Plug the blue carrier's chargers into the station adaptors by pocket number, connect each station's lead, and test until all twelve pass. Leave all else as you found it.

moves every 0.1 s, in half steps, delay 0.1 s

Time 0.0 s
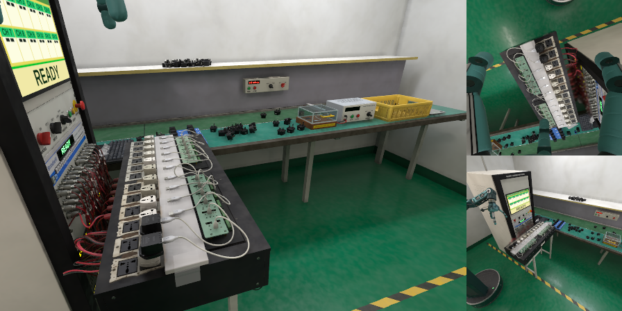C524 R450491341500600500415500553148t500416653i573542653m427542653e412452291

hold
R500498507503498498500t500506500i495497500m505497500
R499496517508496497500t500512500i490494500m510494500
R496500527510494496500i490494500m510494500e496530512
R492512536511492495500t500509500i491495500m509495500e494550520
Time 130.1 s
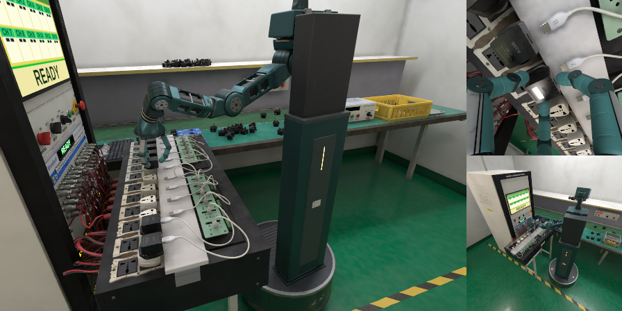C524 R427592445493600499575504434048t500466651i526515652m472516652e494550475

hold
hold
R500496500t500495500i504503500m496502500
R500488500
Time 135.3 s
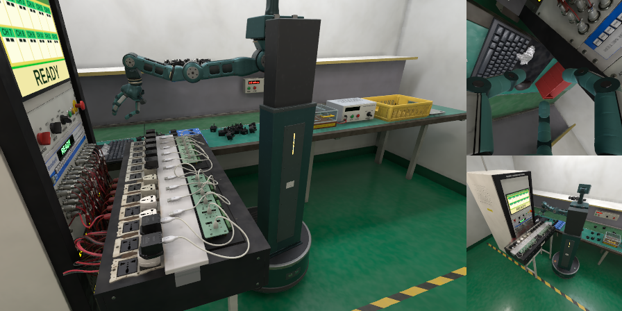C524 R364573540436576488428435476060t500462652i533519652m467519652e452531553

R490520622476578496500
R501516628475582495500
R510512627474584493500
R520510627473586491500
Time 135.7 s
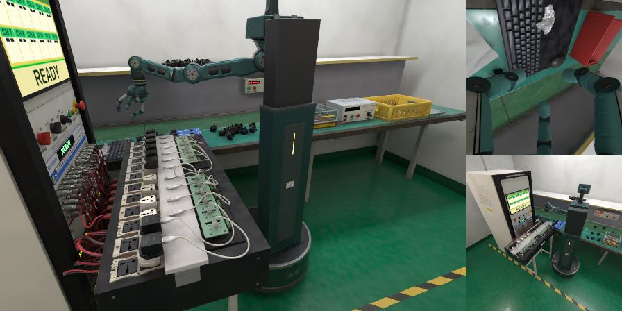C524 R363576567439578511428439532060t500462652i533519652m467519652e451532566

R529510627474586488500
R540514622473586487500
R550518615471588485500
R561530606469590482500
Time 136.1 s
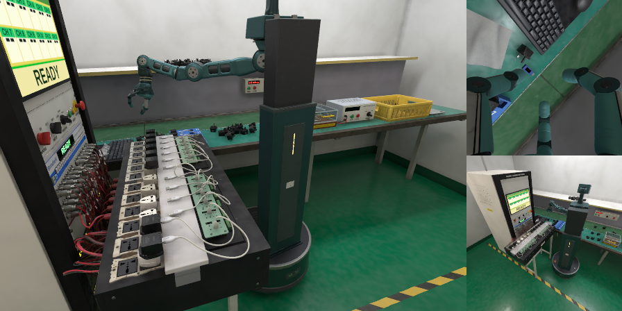C524 R372579594460587528460456581060t500462652i533519652m467519652e452532580

R567540595467590478500
R574554579465588475500
R577564565462586474500
R579578549462584474500
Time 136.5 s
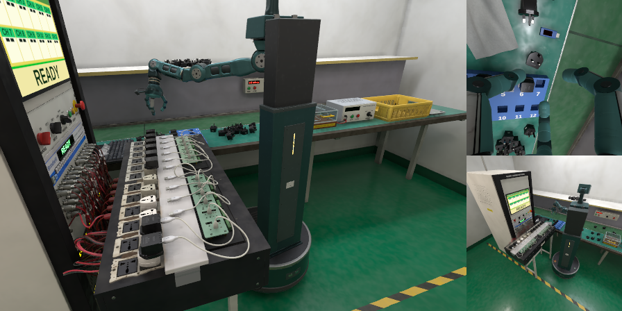C524 R388591611493598519515482597060t500462652i533519652m467519652e457537594

R576584537464578478500
R563584524471566488500
R548576517479554497500
R530554509489536505500
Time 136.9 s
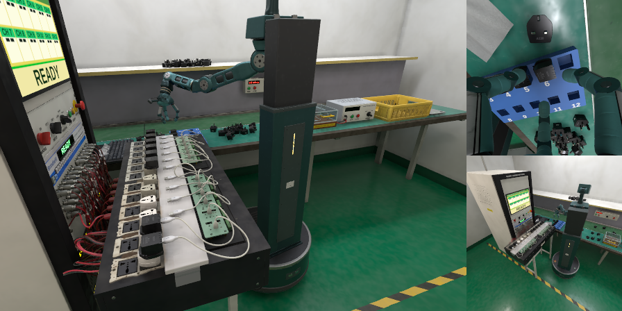C524 R402608616507600496560499580060t500462652i533519652m467519652e467556602

R516532506495522508500
R506514501
R501506502499502503500
R500500500
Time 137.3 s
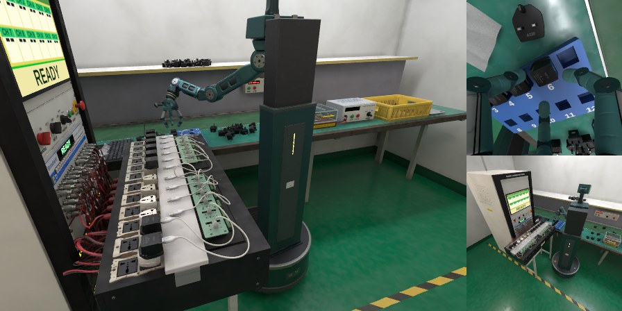C524 R404612617502600493567503574060t500462652i533519652m467519652e472564601

hold
hold
R500508500
R499516498500502500500
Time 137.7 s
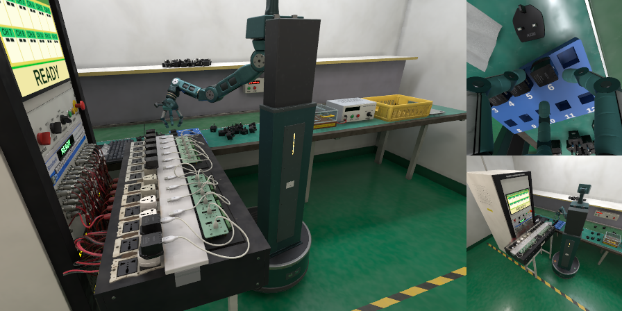C524 R404613617502600493567504574060t500462652i533519652m467519652e472564601

R501526497
R503532498502502499500
R503534498
R502528499
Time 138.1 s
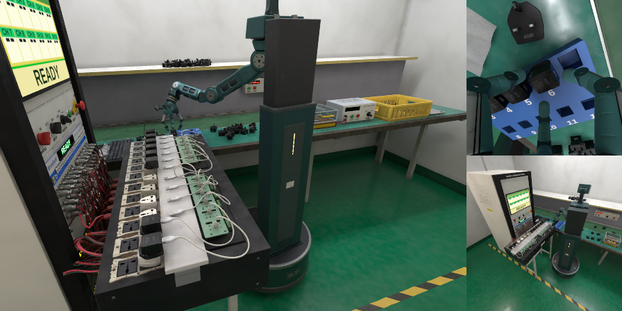C524 R405619616503600494568503573060t500462652i533519652m467519652e473566601

R500520500
R500512500
R500506500
hold
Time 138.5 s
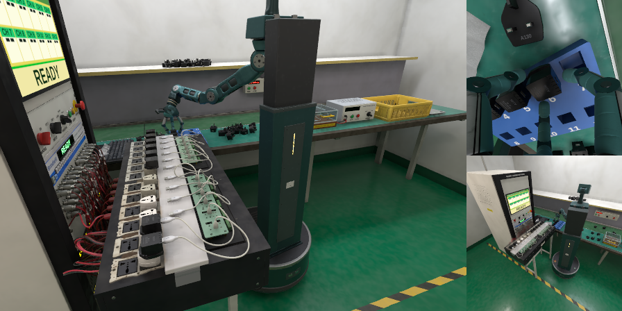C524 R405622616503600494568503573060t500462652i533519652m467519652e473566600

hold
Rt500502500i498499500m502499500
R500500500t500504500i496498500m504498500
hold
Rt500504500i496498500m504498500
Rt500504500i496498500m504498500
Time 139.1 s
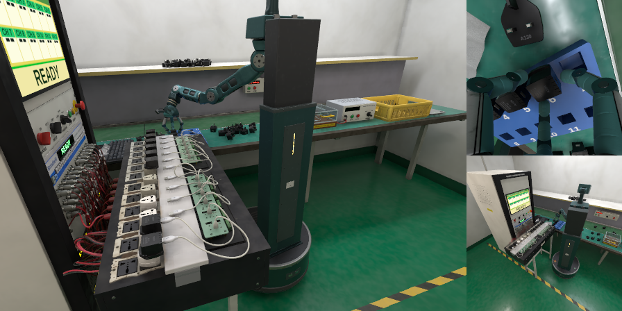C524 R404622616503600494568503573051t500466652i529517652m471517652e473566600

Ri496498500m504498500
Rt500503500i496498500m504498500
Rt500503500i496498500m504498500
Rt500503500i496498500m504498500
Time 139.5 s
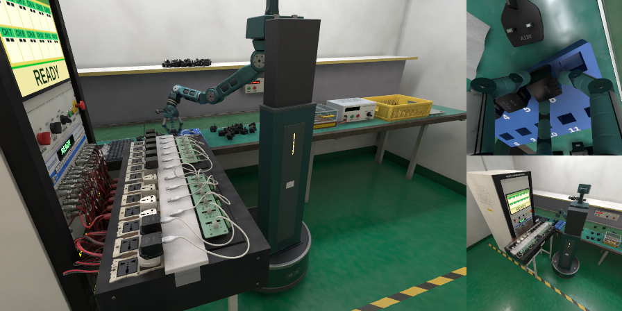C524 R404622616503600494568503573042t500469652i525514653m475514652e473566600

Rt500499500i496498500m499500500
Rt500509497i487492494m513493495
Rt500521491i474485485m526485485
Rt500530485i466481476m535479476
Rt500528486i468482478m534480477
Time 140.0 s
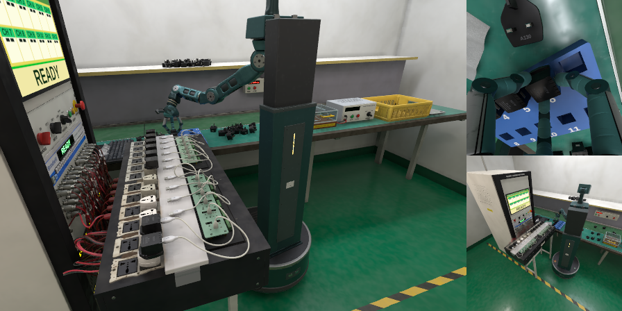C524 R404622616503600494568503573036t500471651i521512651m477513651e473566600

Ri470482480
Rm533480478
Rm533480478
Rm533480478
R500494500
R500488500
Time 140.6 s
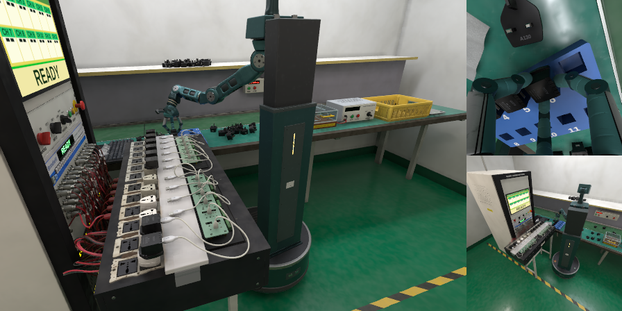C524 R404622616503600494568503573035t500472651i520512650m477513651e473566600

R500480500
R500470500m533480478
R499454498500498500500m533479478
R494440499501494497500m532479478
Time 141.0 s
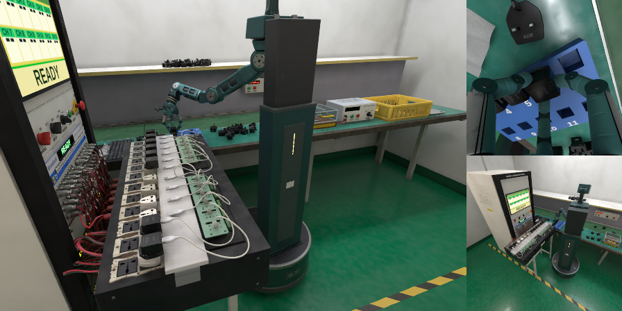C524 R404616616502600494568503573035t500472651i520512650m477513651e472565601

R482424495506480494500m532479478
R467410490512464492500i471483481m532479478
R447402484522446500500m532479478
R428398477531432511500m532479478
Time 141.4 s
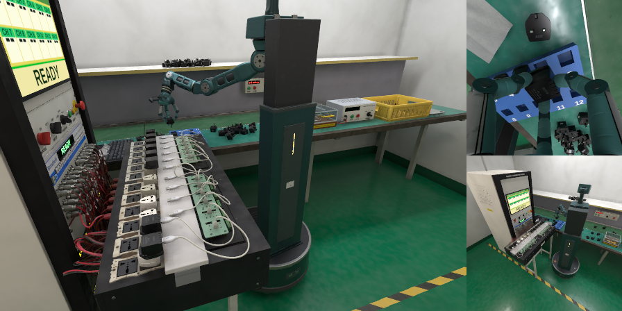C524 R398598615505600504548494588035t500472651i520512650m477513651e462547600

R418404465537422521500m532479478
R413410453540414529500m532479477
R417424437541410531500m532478477
R422436422539408527500m532478477
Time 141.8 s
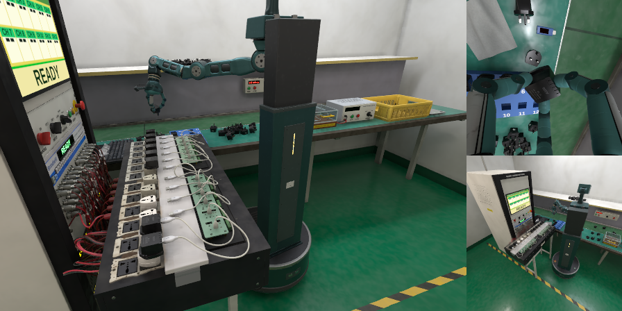C524 R379579606477593527493470595035t500472651i520512650m478513651e454531589

R431452404536408522500m532478477
R441462393533408519500m532478477
R456476390530412514500m532478477
R468484397526422512500m532478477
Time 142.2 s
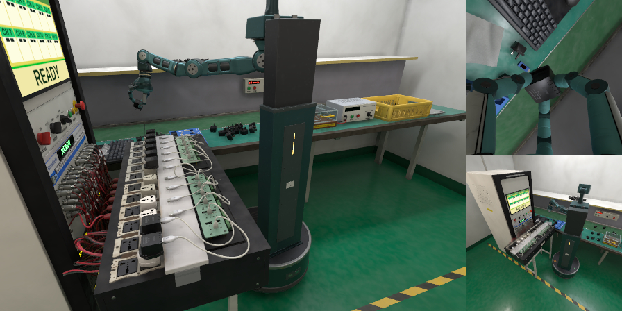C524 R365570584446581523444445562035t500472651i520512650m478513651e451528575

R480494420519442507500m532478477
R489500450511464502500m531478477
R495498477504482502500m531477477
Rm531477477
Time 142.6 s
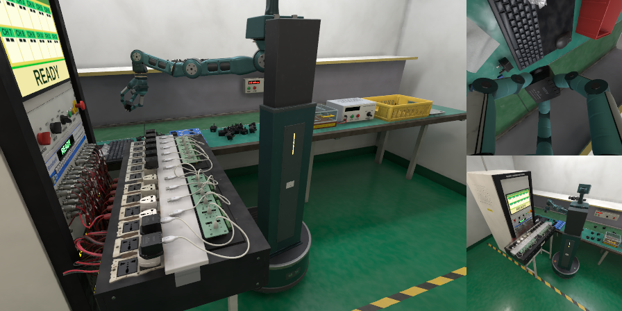C524 R362569571438577513431438537035t500472651i520512650m478513651e450527569

Rm531477477
R500500500500500500500m531477477
R500500500i472483482m531477477
Rt500528486i472483482m531477477
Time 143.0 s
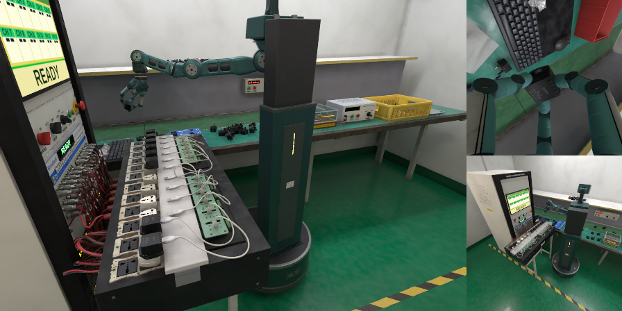C524 R362570571438577512430438537035t500472651i520512650m478513651e450528569

Ri472483482m531477477
Ri472483482m531477477
R501498502i472483482m531477477
Ri472483482m531477477
Ri472483483m531476477
Ri472483483m531476477
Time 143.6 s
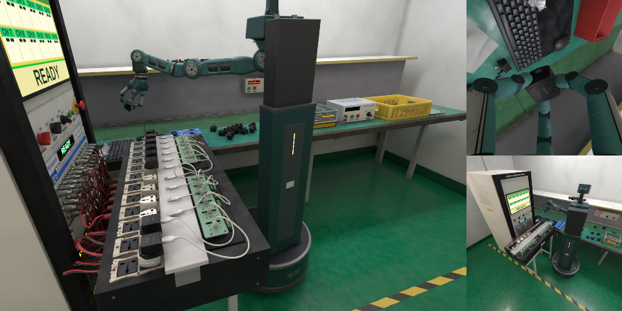C524 R362569572438577512430438537035t500472651i520512651m478513651e450528569

Ri472483483m531476477
Rm531476477
Rm531476477 B498500500
Ri472483483m531476477 B490500499
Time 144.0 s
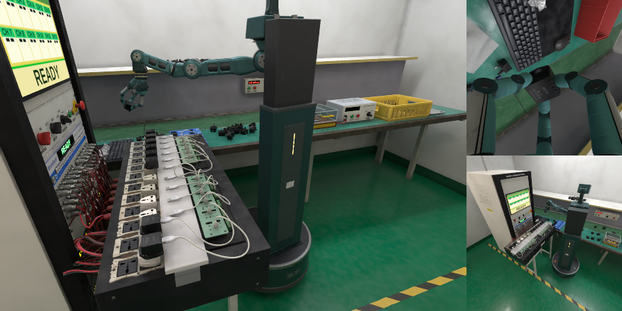C524 R362570572438577512430438537035t500472651i520512651m478513651e450528568

Ri473483482m531476476 B479500497
Ri473483482m531476476 B468500494
Ri473483482m531476476 B458500493
Ri473483483m531476477 B449501492
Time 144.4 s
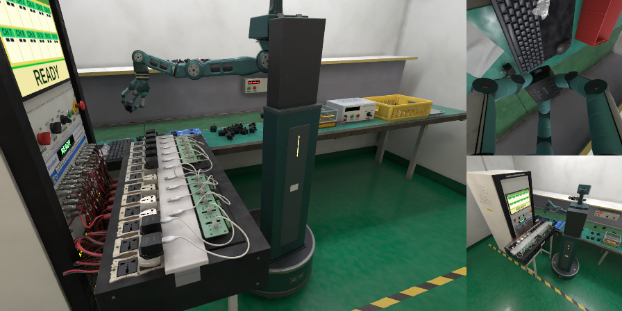C524 R368570563438577513431438538035t500472651i520512651m478513651e456528558

Ri473483483m531476477 B442501491
Rt499529485i473483483m531476476 B437501491
Ri473483483m531476476 B433501492
Ri473483483m531475476 B432501491
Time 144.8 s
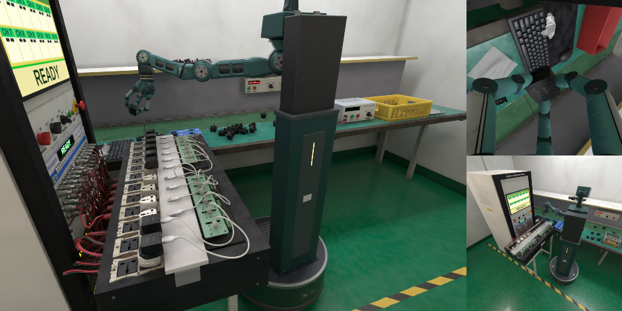C524 R381570544438577514432438540035t500472651i520512651m478513651e469528538

Ri473483483m531475476 B432501491
Ri473483483m531475476 B434501491
Ri473483483m531475476 B439500492
Ri474483483m531475476 B446500494
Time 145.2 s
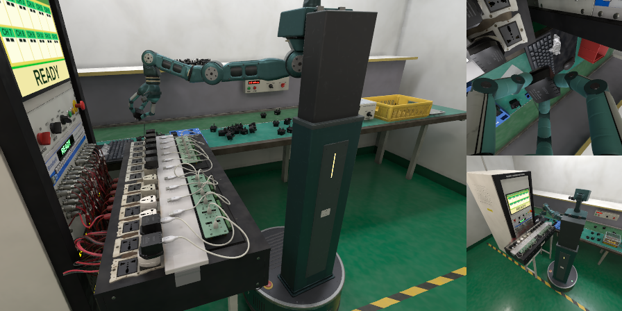C524 R393569523439577516433438541035t500472651i520512651m478513651e481528515

R498502504t499529485i474483483m531475476 B453500493
Rt499529485i474483484m531475476 B462500493
Rt499529485i474483484m531475476 B472500496
Rt499529485i474483484m531475476 B483500498
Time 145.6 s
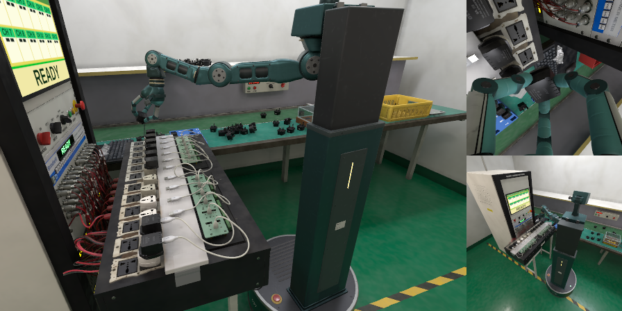C524 R401569511439577517434438542035t500472651i520512651m478513651e488528501

Rt499529485i474484484m531475476
Rt499529485i474484484m531475476
Rt499529485i474484484m531475476
Rt499529485i474484484m531475476
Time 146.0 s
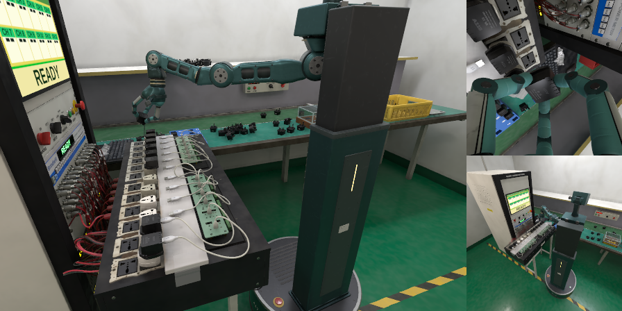C524 R401570510439577517434438543035t500472651i520512651m478513651e489528500

Rt499529485i474484484m531475476
Rt499529485i474484485m531475476
Rt499529485i475484485m531474476
Rt499529485i475484485m531474476
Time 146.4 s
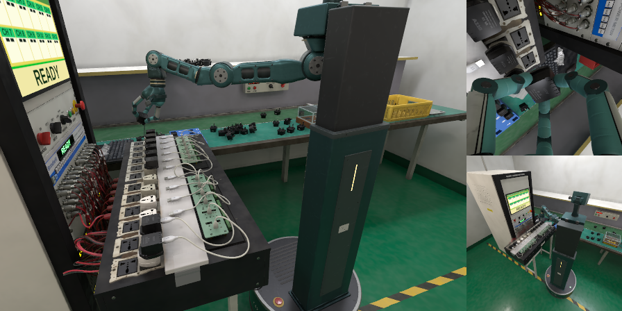C524 R401569510439577517434438542035t500472651i520512651m478513651e489527500

Ri475484484m531474475
Ri475484484m531474475
Rt499530484i475484484m531474475
R498500489503494501500i475484485m531474476
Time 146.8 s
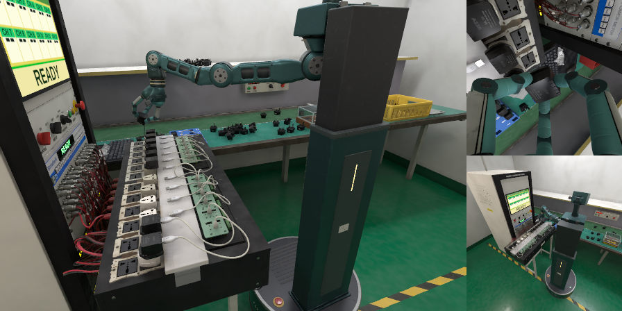C524 R401569510439577517434438542035t500472651i520512651m478513651e489527500

R497502476506484501500i475484485m531474476
R494504449510468501500t499529485i475484485m531474476
R494506423515450502500t499529485i475484485m531474476
R495506399520434502500t499529485i475484485m531474476
